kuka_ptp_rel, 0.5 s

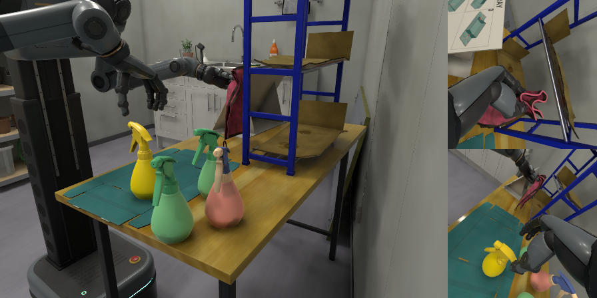R joints 43 49 -44 114 84 -69 -28, 501 -43 248, -1 0 -100, 5 100 0, 64, tips 16 6 124, 27 87 125, 6 87 125, -16 88 121. L joints -29 -1 14 131 12 -31 108, 464 429 268, 96 -29 -1, -25 -84 47, 1, tips 12 -32 122, 24 -48 124, 6 -51 126, -12 -45 120. Torso joints 728. Base. Camera 1148 -534 413, -58 75 -34, 79 61 -1

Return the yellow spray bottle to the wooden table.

R: PTP_REL {A1 -2.40, A2 0.28, A3 -2.48, A4 0.39, A5 -2.89, A6 3.34, A7 0.04}
R: GRIP(55.0)
R: SET_thumb({thumb_x 0.2, thumb_y 4.2, thumb_z 0.2})
R: SET_index({index_x 0.1, index_y -5.2, index_z 0.0})
R: SET_middle({middle_x 0.0, middle_y -5.9, middle_z 0.0})
R: SET_ring({ring_x -0.5, ring_y -4.9, ring_z 0.0})
L: PTP_REL {A1 -0.02, A2 -0.02, A3 -0.03, A4 -0.16, A5 0.02, A6 0.18, A7 -0.06}
L: GRIP(0.0)
SET_torso({t1 1.1})
